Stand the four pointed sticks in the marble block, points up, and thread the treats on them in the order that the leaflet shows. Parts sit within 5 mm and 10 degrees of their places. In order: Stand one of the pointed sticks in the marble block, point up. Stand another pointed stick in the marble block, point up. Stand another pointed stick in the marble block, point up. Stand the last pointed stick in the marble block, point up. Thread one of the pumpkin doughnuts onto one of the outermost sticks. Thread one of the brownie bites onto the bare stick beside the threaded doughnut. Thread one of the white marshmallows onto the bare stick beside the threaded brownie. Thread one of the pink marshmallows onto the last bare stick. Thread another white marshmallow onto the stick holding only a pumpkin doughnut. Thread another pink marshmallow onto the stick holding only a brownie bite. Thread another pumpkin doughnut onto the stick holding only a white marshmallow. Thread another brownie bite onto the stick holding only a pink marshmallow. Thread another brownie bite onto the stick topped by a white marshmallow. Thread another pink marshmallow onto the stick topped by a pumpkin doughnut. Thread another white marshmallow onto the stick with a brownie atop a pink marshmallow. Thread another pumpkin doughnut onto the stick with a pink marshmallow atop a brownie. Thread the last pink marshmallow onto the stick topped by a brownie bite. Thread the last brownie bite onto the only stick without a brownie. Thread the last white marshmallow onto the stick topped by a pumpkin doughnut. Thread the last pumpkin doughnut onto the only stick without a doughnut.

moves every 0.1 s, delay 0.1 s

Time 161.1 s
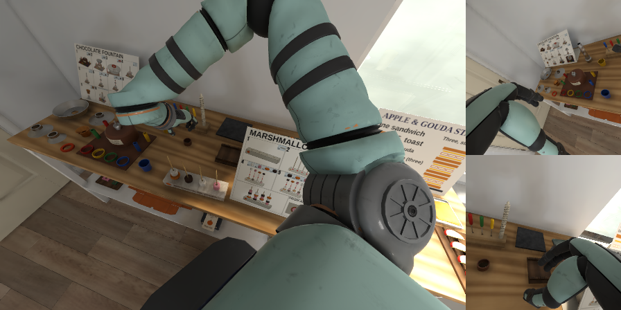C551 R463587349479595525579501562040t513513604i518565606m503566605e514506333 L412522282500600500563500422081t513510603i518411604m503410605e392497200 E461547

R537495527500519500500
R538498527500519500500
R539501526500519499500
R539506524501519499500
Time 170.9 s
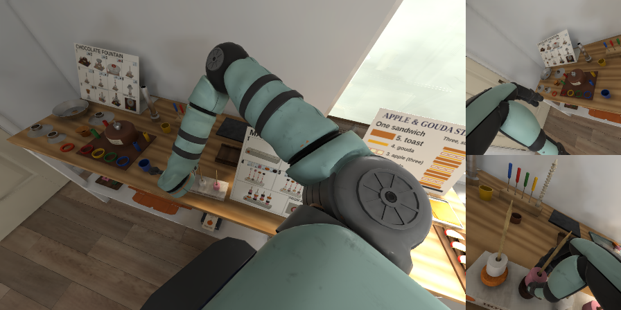C551 R462632333471595514544500590018t513523604i518554606m503554605e498534335 L412522282500600500563500422081t513510603i518411604m503410605e392496200 E461547

hold
hold
hold
R501499499t501504499i499496499
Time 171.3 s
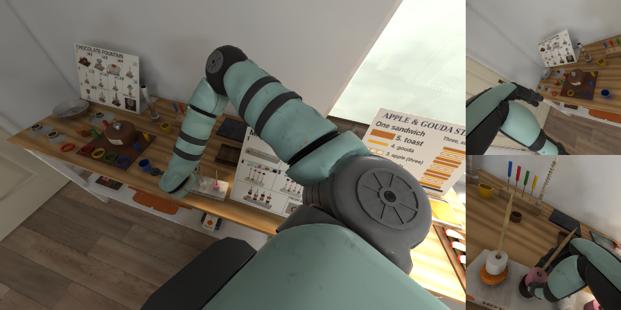C551 R462633333471595514544500590018t513523604i518554606m503554605e498535335 L412522282500600500563500422081t513510603i518411604m503410605e392496200 E461547

R501500499t500501500i500499500
Rt500499500i500501500m500501500
R501498500t500499500i500501500m500502500
R501490500t500498500i500502500m500503500
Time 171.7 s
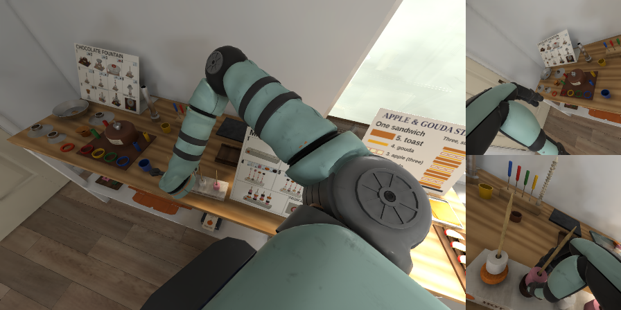C551 R462633333471595514544500590020t513522605i518554606m503554605e498535335 L412522282500600500563500422081t513510603i518411604m503410605e392496200 E461547

R502479499t500497500i500502500m500503500
R502466499t500494500i500507500m500506500
R502454499t500490500i500512499m500511500
R502448499t500487500i500514499m500514500
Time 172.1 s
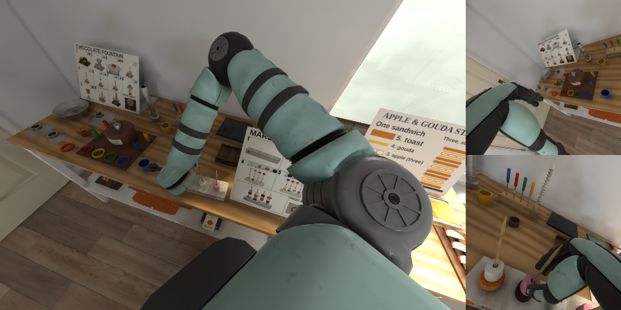C551 R463625333471595514544500590026t513519605i518558606m503558605e501527335 L412522282500600500563500422081t513510603i518411604m503410605e392496200 E461547

R504447501500502500500t500491500m500510500
R512456510500508499500
R521466519499515499500
R526476524499518499500
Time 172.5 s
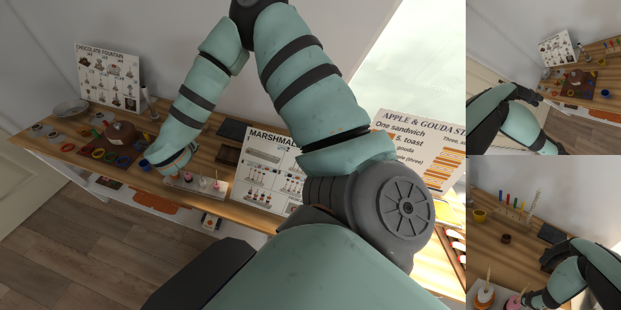C551 R465604335472595516549500587051t513508605i518571605m503571605e510511334 L412522282500600500563500422081t513510603i518411604m503410605e392496200 E461547

R529485527499519499500
R530494529499519500500
R531502531499519499500
R532511533500519499500
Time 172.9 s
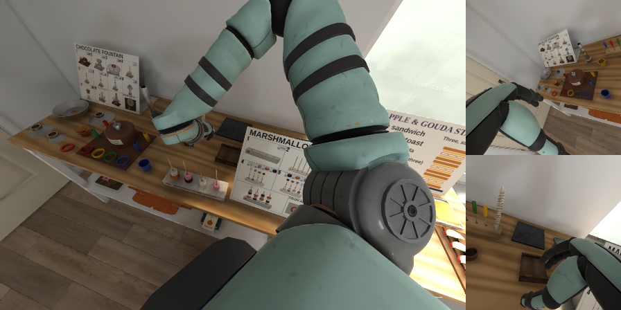C551 R477597347477595521571502570052t513507605i518571605m503571605e523507336 L412522282500600500563500422081t513510603i518411604m503410605e392497200 E461547

R532518534500519499500
R533522536500519499500
R533523536500518500500
R533523535500518500500e518527513
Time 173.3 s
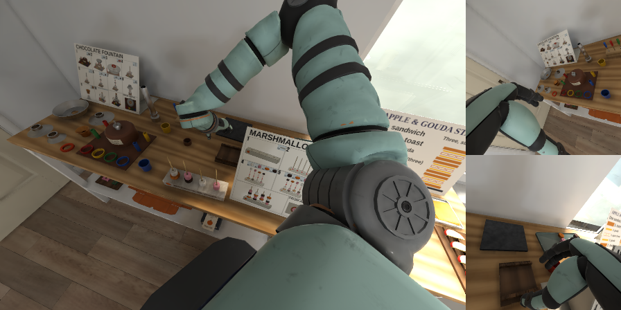C551 R491604363485596525588502547052t513507605i518571605m503571605e531514341 L412522282500600500563500422081t513510603i518411604m503410605e392496200 E461547

R532523535500518500500e516529512
R533524536500518499500e511529510
R532524535500517499500
R532523535500517500500
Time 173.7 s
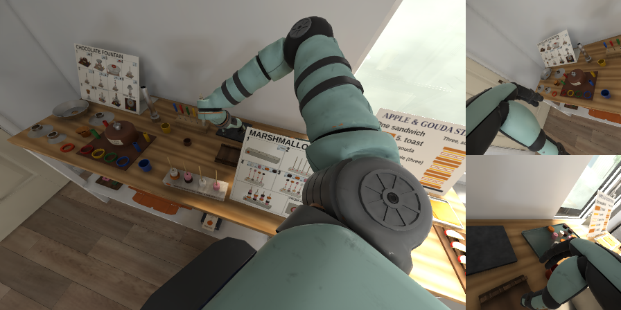C551 R505616379493596527598501521052t513507605i518571605m503571605e538525346 L412522282500600500563500422081t513510603i518411604m503410605e392497200 E461547

R533522535500517500500
R535521532500517500500
R538519529500516500500
R543516526500513500500
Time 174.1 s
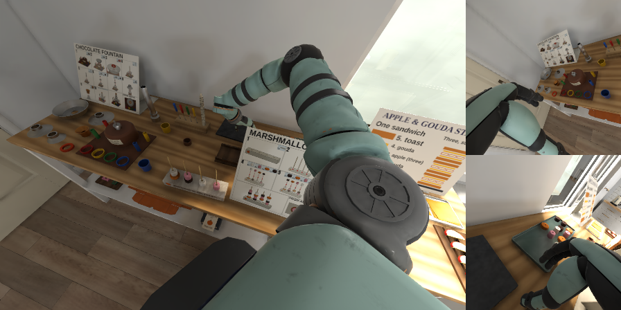C551 R521626394501597526600501494052t513507605i518571605m503571605e540537348 L412522282500600500563500422081t513510603i518411604m503410605e392496200 E461547

R547513522500511500500
R550509516501509500500
R552506510501507500500
R553502504500505500500
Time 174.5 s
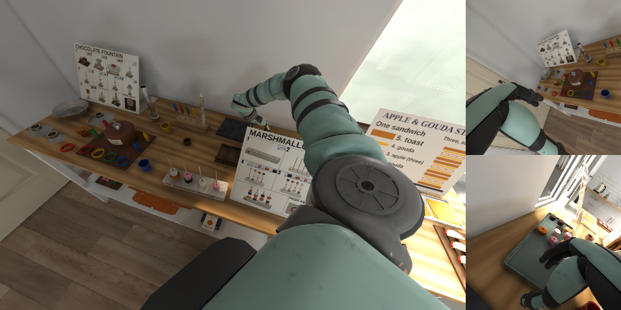C551 R541633404506597525597500476052t513507605i518571605m503571605e545545349 L412522282500600500563500422081t513510603i518411604m503410605e392496200 E461547

R554499500500503500500
R554497497
R554496496
R554495495
